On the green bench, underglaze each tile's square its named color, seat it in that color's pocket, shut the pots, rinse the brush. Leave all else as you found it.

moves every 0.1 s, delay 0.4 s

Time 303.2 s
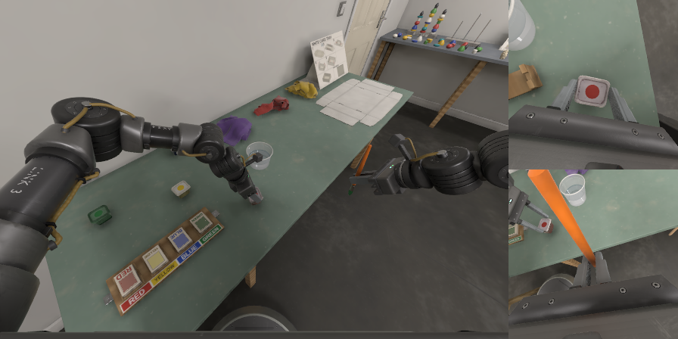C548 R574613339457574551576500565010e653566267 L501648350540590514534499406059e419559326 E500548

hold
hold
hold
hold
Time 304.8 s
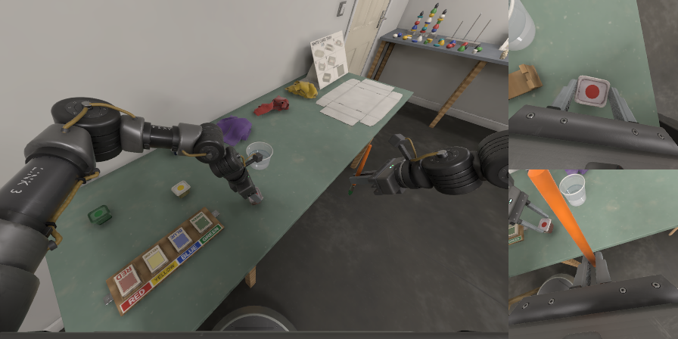C548 R574613339457574551576500565010e653566267 L501648350540590514534499406059e419559326 E500548

hold
hold
hold
hold
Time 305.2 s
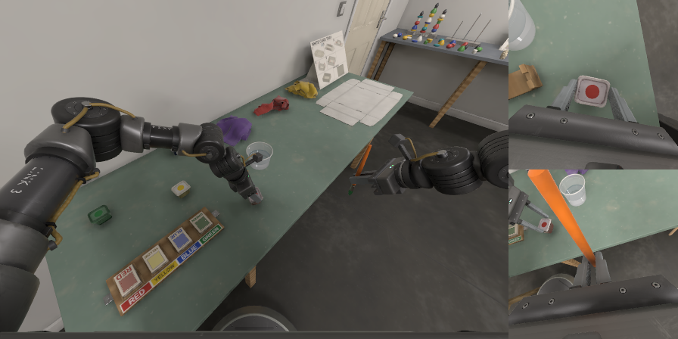C548 R574613339457574551576500565010e653566267 L501648350540590514534499406059e419559326 E500548

hold
hold
hold
hold
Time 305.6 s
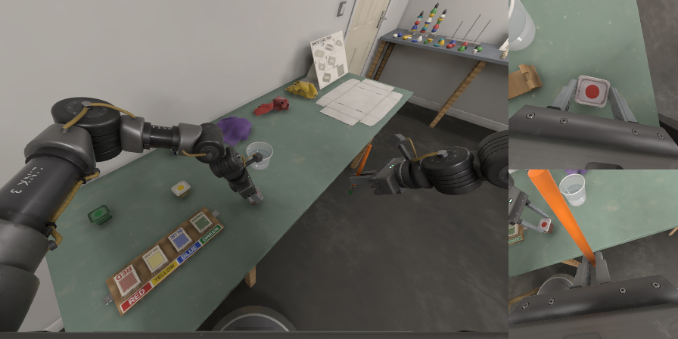C548 R574613339457574551576500565010e653566267 L501648350540590514534499406059e419559326 E500548

hold
hold
hold
hold
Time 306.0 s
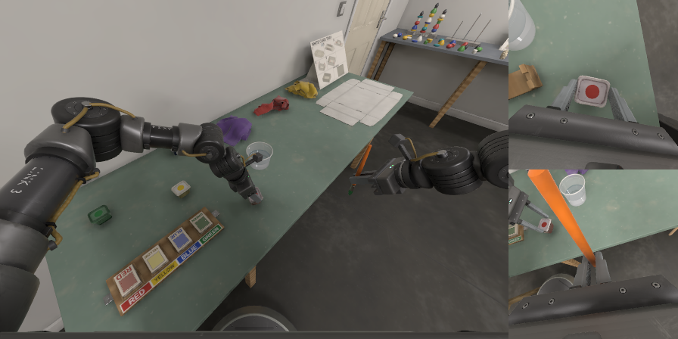C548 R574613339457574551576500565010e653566267 L501648350540590514534499406059e419559326 E500548

L499487500
L495475501500499500500
L482472503500495500500
L466480504500491500500
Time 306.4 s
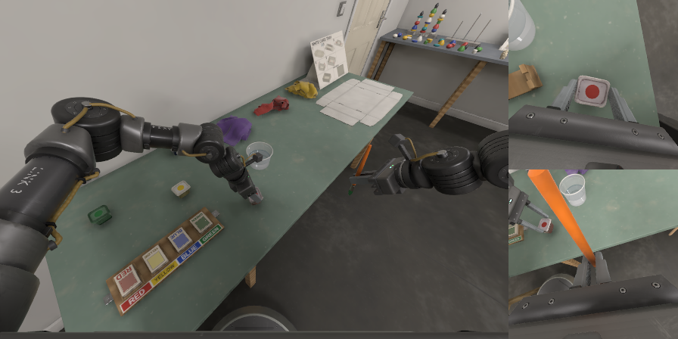C548 R574613339457574551576500565010e653566267 L501648350540590514534499406059e419559326 E500548

L448490507500486500500
L438496509500483500500
L434500510500482500500
L434500509500482501500e454495479
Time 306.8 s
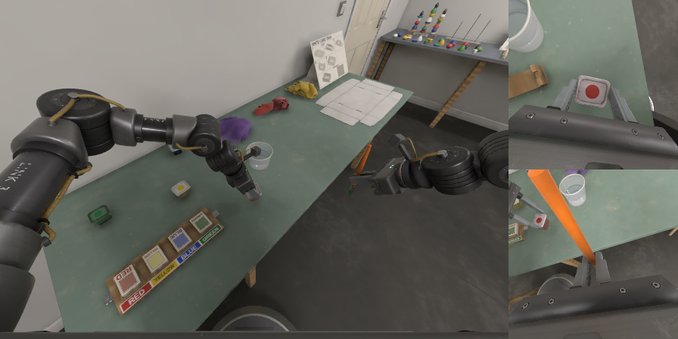C548 R574614339457574551576500565010e652566267 L496639351539591516539500408059e411553324 E500548

L434501509500481501500e456496477
L435500509500481500500e458496475
L434500509500482500500e460499474
L433500509500482500500
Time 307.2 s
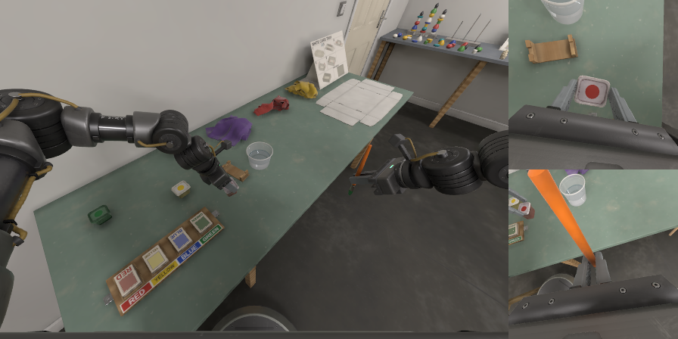C548 R574613339457574551576500565010e653566267 L472638354535590525559500419059e392552317 E500548

L433501509500482501500
L433500509500481501500
L434500509500481501500
L434500508501481500500e475500474
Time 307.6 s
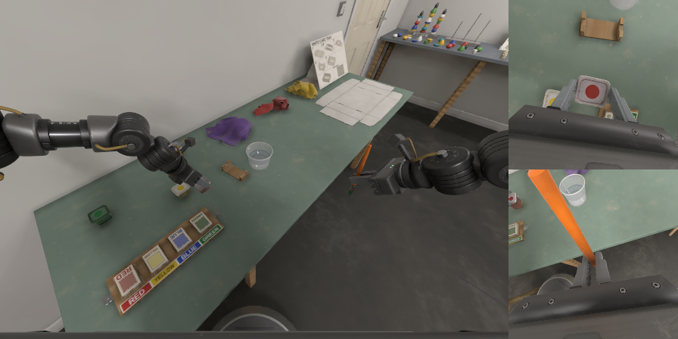C548 R574614339457574551576500565010e653566267 L445638358527590533578500437059e375551306 E500548

L433500508501482500500e478498475
L432500508500482500500
L433499508500482500500
L433500508500481500500
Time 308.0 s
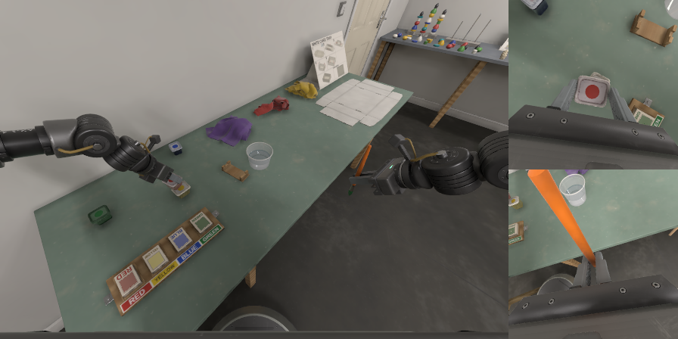C548 R574614339457574551576500565010e653566267 L418638362517591539592500460059e363552295 E500548

L434500508500481500500
L433500508500481501500
L434500508500482501500
L435501508500482501500e499500498
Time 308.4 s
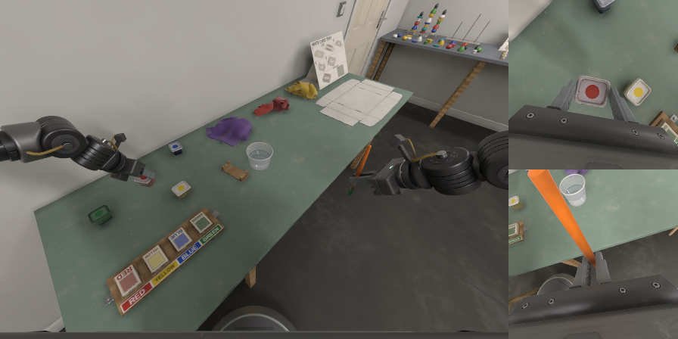C548 R574614339457574551576500565010e653566267 L391638365507590542599500484059e356552286 E500548

L440505506501483500500e500502501
L450511505501486500500
L470521503500492501500
L489527502500497501500
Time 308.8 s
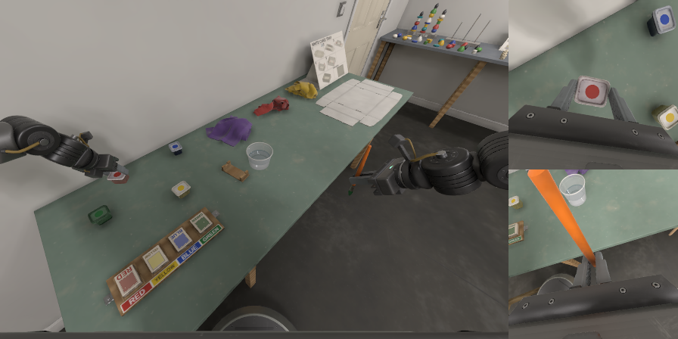C548 R574614339457574551576500565010e653566267 L364639368496591542599500510059e355553283 E500548

L499525501
L501517500
L501508500
L501503499500500500520
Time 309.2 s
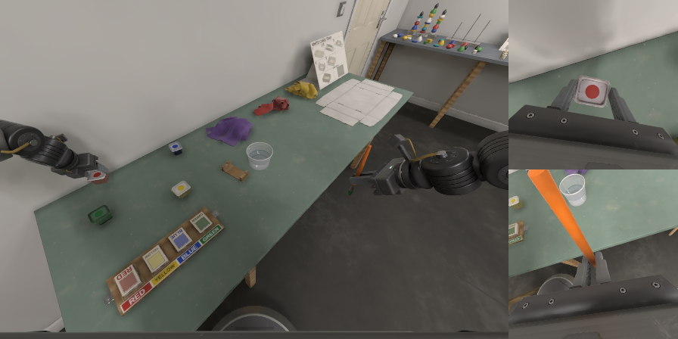C548 R574614339457574551576500565010e653566267 L347645370489591541596500526059e356557285 E500548

hold
hold
hold
hold
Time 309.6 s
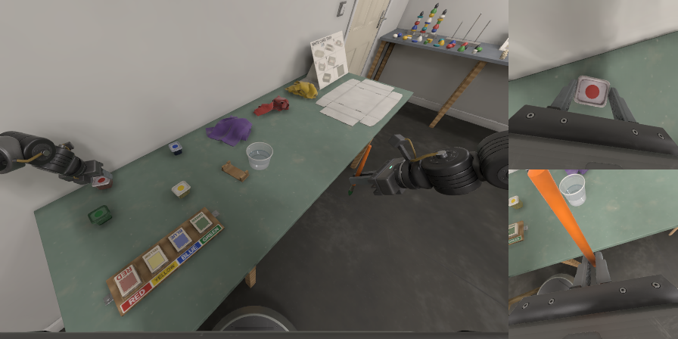C548 R574614339457574551576500565010e653566267 L346651370489590541596500527059e357560286 E500548

hold
hold
hold
hold
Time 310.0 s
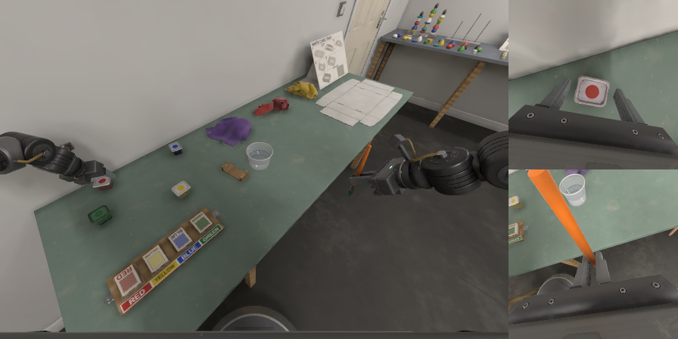C548 R574614339457574551576500565010e653566267 L346651370489590541596500527079e357560286 E500548

hold
hold
hold
R489501510500498500500 L501489499
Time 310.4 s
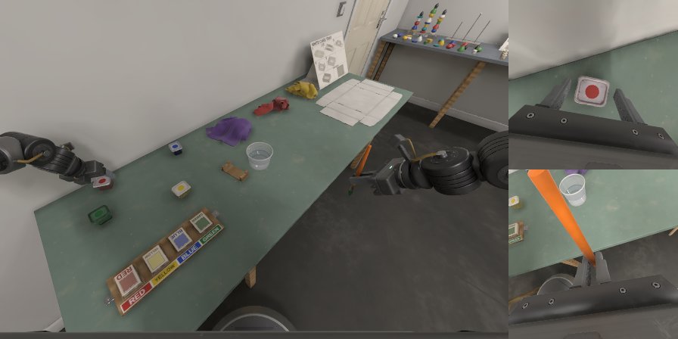C548 R574614339457574551576500565010e653566267 L346651370489590541596500527079e357560286 E500548

R477502521500497500500 L501479499
R465503532500495500500 L500474499
R458503539500494500500 L499477499
R453503543500493500500 L500485499
